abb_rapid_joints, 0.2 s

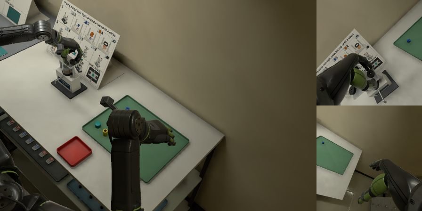R joints 102 64 -50 107 -95 110 -141, 418 -324 1227, 0 0 -100, 100 0 0, 96, tips 15 -12 123, 21 106 124, 4 106 125, -13 107 122, -28 104 102. L joints 82 66 -73 96 69 -67 31, 555 356 999, 0 0 -100, -100 2 0, 33, tips 15 -23 124, 23 -71 125, 6 -71 125, -10 -40 66, -22 -39 59. Torso joints 405. Base. Camera 9 -709 2017, 50 46 -74, 75 -65 11
T_ROB_R: MoveAbsJ [102.4,63.7,-50.1,107.1,-95.4,109.7,-141.2], vmax, fine, tool0;
T_ROB_R: g_MoveTo 96.0;
T_ROB_R: Set_thumb [15.0,-12.0,123.1];
T_ROB_R: Set_index [21.1,105.6,124.2];
T_ROB_R: Set_middle [4.0,106.3,125.3];
T_ROB_R: Set_ring [-12.5,106.7,121.6];
T_ROB_R: Set_little [-28.1,104.4,102.2];
T_ROB_L: MoveAbsJ [81.8,65.6,-73.4,96.2,69.0,-66.9,31.3], vmax, fine, tool0;
T_ROB_L: g_MoveTo 32.6;
T_ROB_L: Set_thumb [14.9,-23.3,124.1];
T_ROB_L: Set_index [23.5,-70.8,125.0];
T_ROB_L: Set_middle [6.4,-71.0,125.3];
T_ROB_L: Set_ring [-10.2,-40.3,65.9];
T_ROB_L: Set_little [-21.7,-39.3,59.1];
Set_torso [404.8];
Set_base [0.0,0.0,0.0];

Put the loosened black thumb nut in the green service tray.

T_ROB_L: g_MoveTo 24.3;
T_ROB_L: Set_thumb [14.9,-27.3,124.1];
T_ROB_L: Set_index [23.5,-66.7,125.0];
T_ROB_L: Set_middle [6.4,-66.0,125.3];
T_ROB_L: Set_ring [-10.3,-40.4,65.2];
T_ROB_L: Set_little [-20.9,-39.4,58.7];
Set_base [0.1,0.0,0.0];
